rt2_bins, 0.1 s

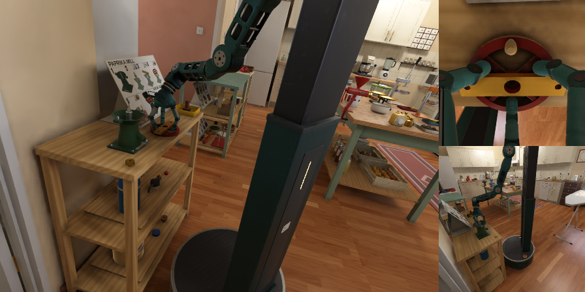R 451 112 27, 0 0 -100, 7 -100 0, 64, tips 0 -41 152, 35 20 152, -35 20 152. Base. Camera -400 632 438, 62 -66 -43, -67 -73 15

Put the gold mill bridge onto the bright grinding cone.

0 128 128 128 128 128 128 156 128 132 128 125 126 128 132 126 128 128 128 128
